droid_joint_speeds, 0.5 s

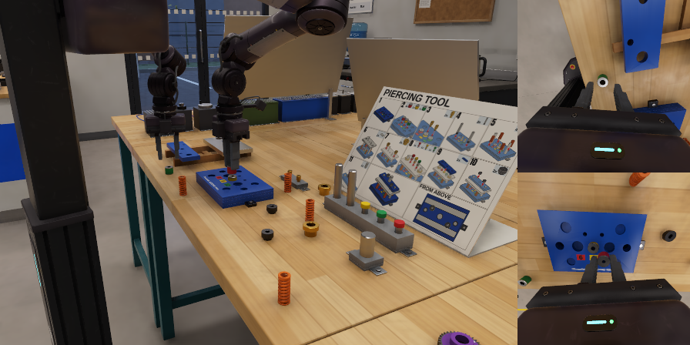R joints 72 20 -109 109 -72 -24 1, 304 -40 84, 0 -1 -100, -5 -100 1, 23. L joints 73 57 -126 127 -52 -36 36, 237 211 59, 0 0 -100, 91 -42 0, 38. Torso joints 908. Base. Camera -219 -888 403, 55 77 -33, 81 -58 -1

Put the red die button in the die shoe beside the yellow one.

[-0.05, -0.36, -0.01, -0.43, 0.06, 0.09, -0.06, 0.92, -0.05, 0.04, 0.03, -0.02, 0.03, -0.01, -0.08, 0.66, 0.000, 0.000, 0.000, 0.000]
